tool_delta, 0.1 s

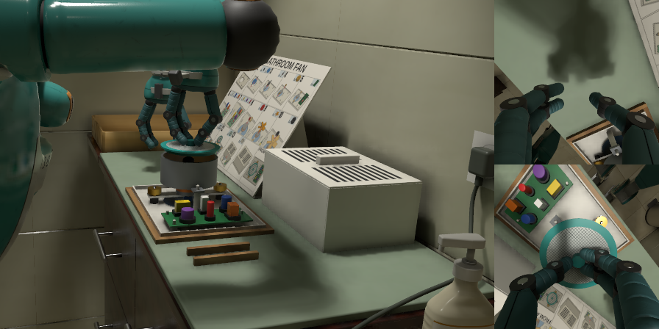R -89 219 1027, -1 100 -1, -94 -1 33, 8, tips 0 -13 145, 12 12 146, -12 11 146. L -169 277 1231, 0 100 0, 97 0 -24, 33, tips 0 26 146, 12 -25 147, -12 -25 147. Base. Camera 362, 1 25 97, 100 -6 0

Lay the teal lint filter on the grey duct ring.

R497502506500499500492t500507498i500495498m500494498 L499500500500500500501t500500500i500500500m500500500
